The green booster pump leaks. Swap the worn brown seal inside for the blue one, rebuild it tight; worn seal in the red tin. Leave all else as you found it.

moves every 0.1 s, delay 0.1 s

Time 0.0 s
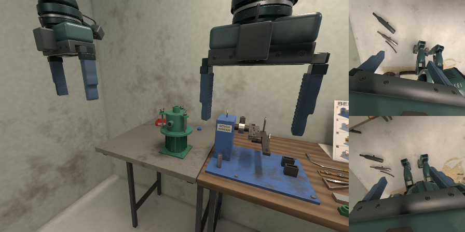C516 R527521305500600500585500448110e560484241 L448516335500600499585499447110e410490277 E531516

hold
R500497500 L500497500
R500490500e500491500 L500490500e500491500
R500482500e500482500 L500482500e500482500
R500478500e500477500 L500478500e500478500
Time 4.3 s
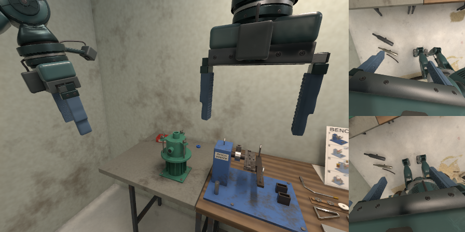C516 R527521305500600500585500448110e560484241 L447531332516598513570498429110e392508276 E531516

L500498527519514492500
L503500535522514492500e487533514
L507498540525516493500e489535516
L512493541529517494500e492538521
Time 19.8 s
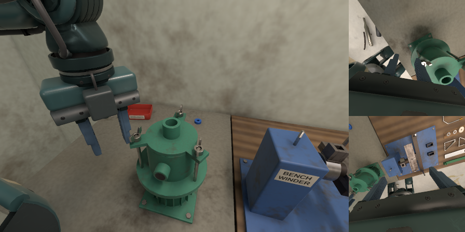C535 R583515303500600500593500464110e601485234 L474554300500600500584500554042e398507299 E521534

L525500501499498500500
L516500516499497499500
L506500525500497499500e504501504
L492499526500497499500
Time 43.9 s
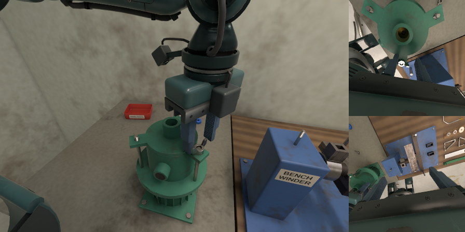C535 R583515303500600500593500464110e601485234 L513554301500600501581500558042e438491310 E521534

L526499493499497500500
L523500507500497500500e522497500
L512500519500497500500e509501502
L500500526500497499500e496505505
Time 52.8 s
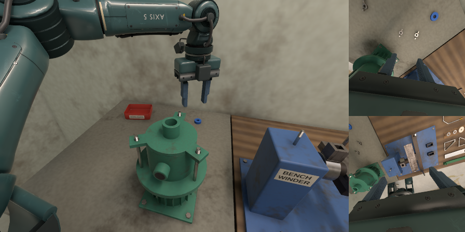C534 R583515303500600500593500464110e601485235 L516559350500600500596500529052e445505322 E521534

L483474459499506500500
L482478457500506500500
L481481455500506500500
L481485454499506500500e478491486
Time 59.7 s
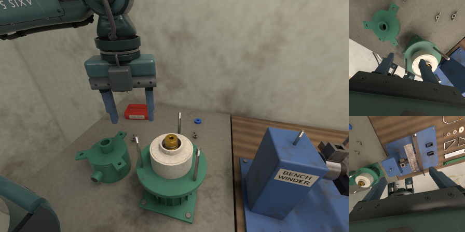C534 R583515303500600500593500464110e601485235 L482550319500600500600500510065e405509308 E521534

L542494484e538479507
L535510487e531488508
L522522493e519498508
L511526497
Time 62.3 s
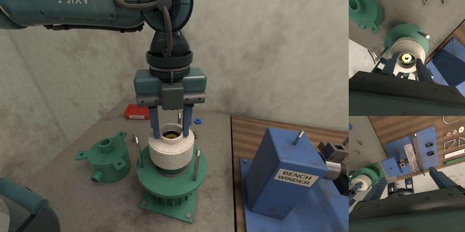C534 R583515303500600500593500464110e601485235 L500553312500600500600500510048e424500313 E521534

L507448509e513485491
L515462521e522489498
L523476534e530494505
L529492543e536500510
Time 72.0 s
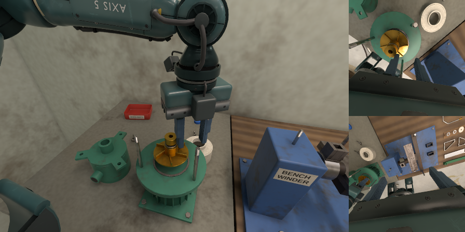C534 R583515303500600500593500464110e600485235 L510560311500600499597500525039e435499316 E521534

L492500515
L490500513
L485500507
L483500500
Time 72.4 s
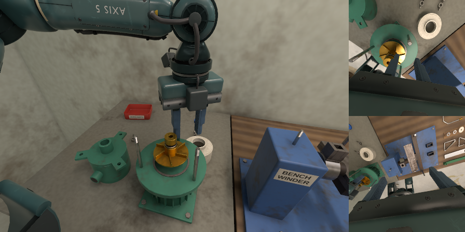C534 R583515303500600500593500464110e600485235 L508560318501600500597500524039e432501317 E521534

L484501493
L487501489e488498494
L494500483
L500499481
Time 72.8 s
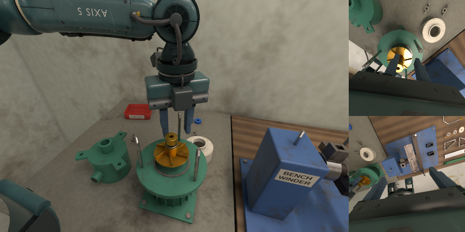C535 R583515302500600500593500464110e601485234 L502560317500600500597500524040e426502315 E521534

L504499489
hold
L502500500
hold
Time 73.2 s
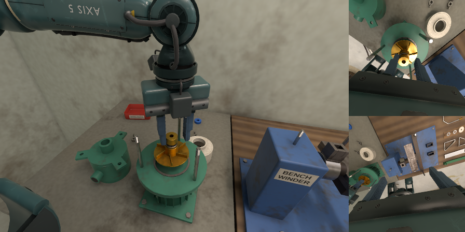C534 R583515303500600500593500464110e601485235 L501560312499600500597501524040e426500314 E521534

L501500500500500499496
L498500499
L495499499
hold
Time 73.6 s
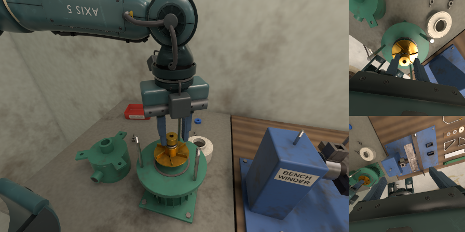C534 R583515303500600500593500464110e601485235 L501560312500600500597500524036e426501314 E521534

L498500499
hold
L500500500500500500464
hold
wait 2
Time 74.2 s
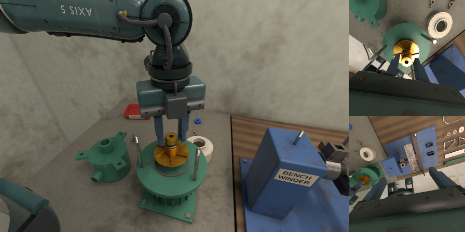C534 R583515303500600500593500464110e601485235 L500560311500600500597500524036e424501314 E521534

hold
hold
hold
hold
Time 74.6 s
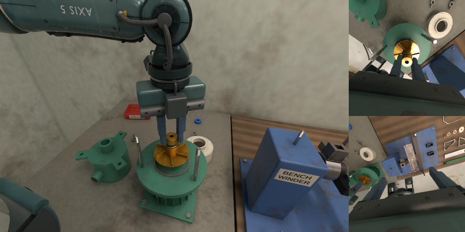C534 R583515303500600500593500464110e601485235 L500560311500600500597500524024e424501314 E521534

L500500500500488500500
L500500500500466500500e501489492
L501500500500451500500
L501500500500446500500
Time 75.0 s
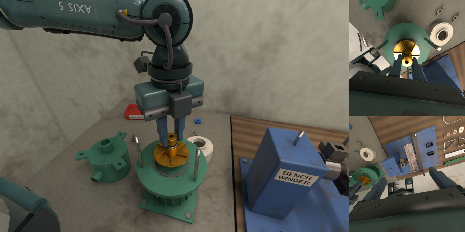C534 R583515303500600500593500464110e601485235 L500560311500600500584500554024e424499312 E521534

L501500500500445500500e502484486
L501500500500446500500
L501498500500457500500
L501495500500478499500
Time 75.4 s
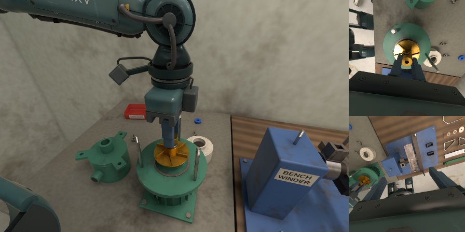C534 R583515303500600500593500464110e601485235 L500560311499600500521500598024e426492307 E521534

L501495500
L500497500
hold
hold
hold
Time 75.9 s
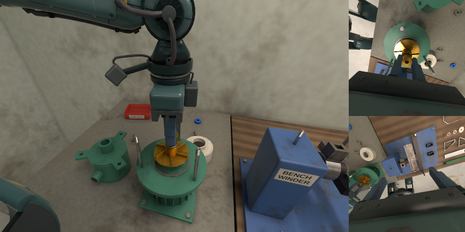C534 R583515303500600500593500464110e601485235 L500558312500600500511500599024e425491305 E521534

L500487501500503500500e500496496
L500475503500506500500e499495494
L500466510500510500500e499497496
L499467519500514500500
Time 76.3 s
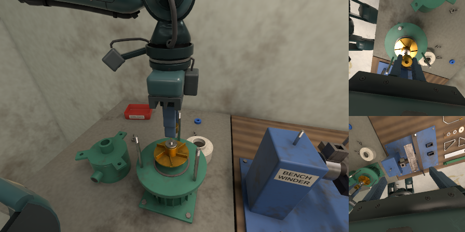C534 R583515303500600500593500464110e601485235 L500552313500600500517500599024e425490304 E521534

L499480532500515500500
L499499542500516501500
L499515546500516501500e507515518
L499523546501517500500e507517518
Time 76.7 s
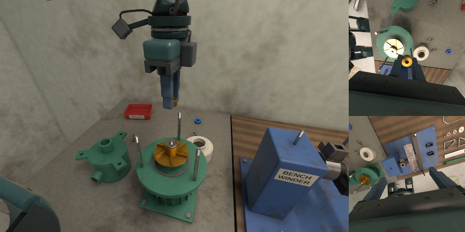C534 R583515303500600500593500464110e601485235 L500546327500600499539501592024e426493308 E521534

L500526545501517500500e507519519
L499529546501517500500e508520519
L500530544501517500500e509520517
L499531543501517500500e511521517
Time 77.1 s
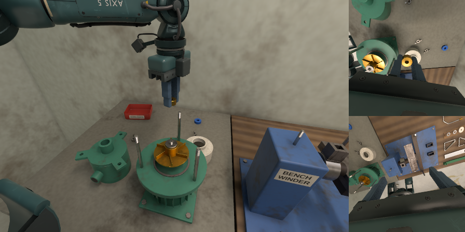C535 R583515303500600500593500464110e601485234 L499558347500600500560500580024e429501316 E521534

L500532543500518500500e512522517
L500533541500517500500e513523516
L500536538501517500500e514524515
L500538536501517500500e514524513
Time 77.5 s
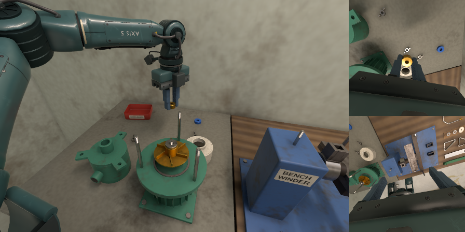C534 R583515303500600500593500464110e601485234 L499572364500600499578501562024e435511323 E521534

L500541533501517500500e515525512
L500544530501518500500e516527512
L500547524500518500500e514528510
L500546518500516499500
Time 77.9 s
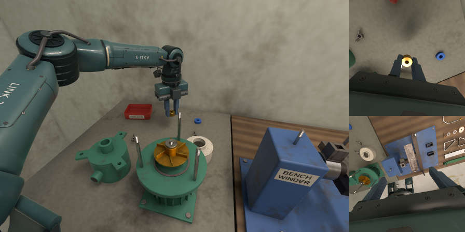C535 R583515302500600500593500464110e601485234 L499590378499600499592501540024e441522329 E521534

L500541510501512499500
L500532505501508500500
L500521501
L501514500500501500500
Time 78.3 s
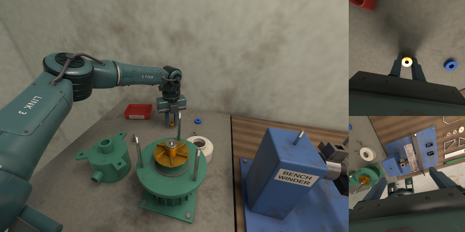C534 R583515303500600500593500464110e601485235 L498606382500600500597500525024e445532332 E521534

L501506500
hold
hold
L500503499500500500518
hold
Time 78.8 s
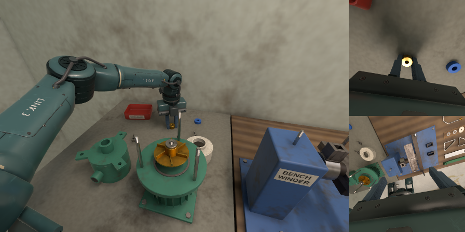C534 R583515303500600500593500464110e601485235 L499608382500600500597500524024e445534332 E521534

hold
hold
L498501499
L498491499
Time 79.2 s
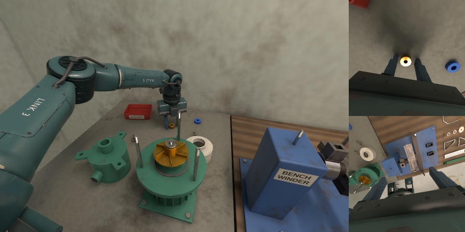C534 R583515303500600500593500464110e601485235 L499608382500600500597500524042e445534332 E521534

L498477499
L500461498500501500500
L500452494500502500500
L500450488500502500500e492472492
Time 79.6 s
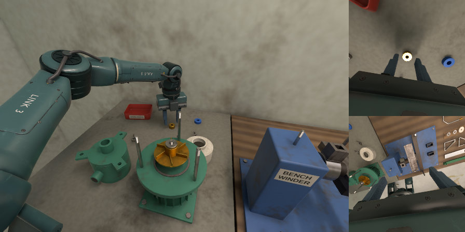C534 R583515303500600500593500464110e601485235 L499599381500600500597500524042e444529331 E521534

L500452481500502500503
L500455475500502500500
L501457470499502500500
L501461466499502500500
